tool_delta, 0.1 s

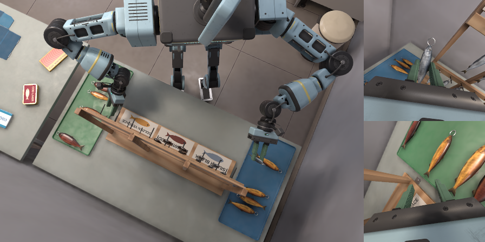R -352 1382 321, -41 73 -55, -41 39 82, 54. L 315 1168 64, -21 31 -93, -96 -22 14, 25. Base. Camera 1447, 0 98 19, 100 0 0

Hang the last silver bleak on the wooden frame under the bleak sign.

R536503524487493512500 L526530501490512510498 B500500500
